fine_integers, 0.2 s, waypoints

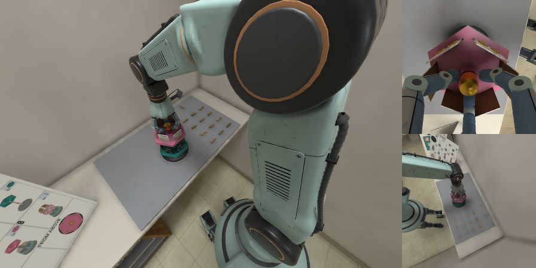R 426 133 1058, 0 0 -100, -99 16 0, 33, tips 0 -25 146, 21 13 146, -21 12 146. Base. Camera 38 176 1498, 52 -27 -81, -46 -89 0
42623,13314,105800,20305,-23940,-19,3328,0,-2471,14647,2140,1271,14637,-2092,1241,14601,0,0,0

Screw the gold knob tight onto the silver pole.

42638,13313,105795,20560,-23743,13,3344,0,-2479,14645,2147,1281,14632,-2105,1242,14596,-4,4,0
